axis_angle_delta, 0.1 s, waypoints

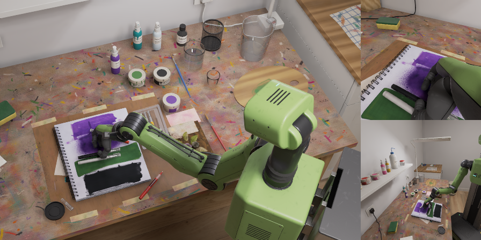R 627 -161 26, 17 42 -89, 76 -63 -15, 11, tips 17 28 106, 18 66 108, 6 43 74, -10 40 66. Camera 46 714 1582, 20 -57 -80, -91 -40 6

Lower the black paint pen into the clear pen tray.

position: 0.0 0.0 -0.3; rotation: -0.48 -0.45 -0.75 0.1; gripper: 1.2; thumb: 0.0 0.0 0.0; index: -0.1 0.1 0.1; middle: 0.0 0.0 0.0; ring: 0.0 0.0 0.0
